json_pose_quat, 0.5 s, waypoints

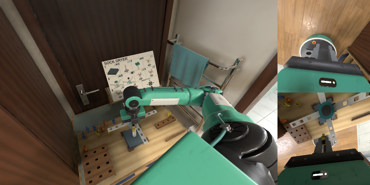R 423 -250 1102, 0 1 -100, -36 -93 -1, 11. L 5 402 704, 0 0 -100, 100 3 0, 30. Base. Head -38 42. Camera 118 -52 1658, 59 -46 -66, -61 -79 0
{"right": {"position": [0.423, -0.250, 1.102], "rotation": [0.006, -0.983, 0.182, 0.000], "gripper": 0.011}, "left": {"position": [0.005, 0.402, 0.704], "rotation": [0.000, -0.697, -0.717, 0.002], "gripper": 0.030}, "base": [0.000, 0.000, 0.000], "head": [-0.656, 0.725]}

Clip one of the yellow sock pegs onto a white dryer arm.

{"right": {"position": [0.425, -0.290, 1.098], "rotation": [0.007, -0.995, 0.099, 0.000], "gripper": 0.008}, "left": {"position": [0.004, 0.401, 0.704]}, "head": [-0.655, 0.726]}
